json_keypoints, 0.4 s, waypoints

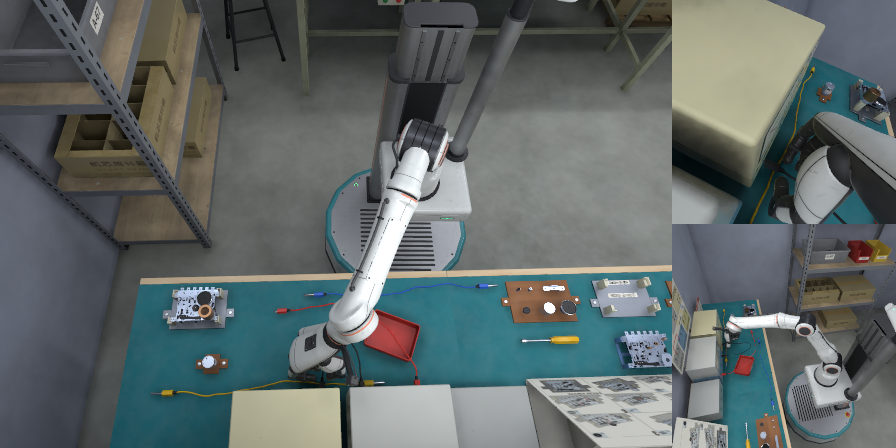R 717 -309 25, 25 24 -94, 4 -97 -24, 11, tips 24 43 154, 25 90 156, 9 62 106, -14 57 94, -31 55 84. Base. Camera 840 -290 1164, -44 1 -90, 0 100 1
{"arm": {"points": [687.0, -338.0, 137.3, 716.5, -293.7, 28.7, 717.8, -323.8, 21.2], "thumb": [23.9, 43.5, 154.2], "index": [25.2, 89.8, 156.4], "middle": [9.1, 61.8, 105.5], "ring": [-13.8, 57.3, 94.0], "little": [-30.6, 55.5, 84.4]}, "base": [0.0, 0.0, 0.000]}

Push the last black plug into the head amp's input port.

{"arm": {"points": [687.1, -338.0, 137.7, 716.6, -297.2, 28.1, 717.5, -320.4, 22.4], "thumb": [24.9, 48.5, 154.2], "index": [25.2, 83.6, 156.4], "middle": [8.3, 61.7, 105.3], "ring": [-13.9, 57.3, 94.1], "little": [-30.5, 55.6, 83.9]}}
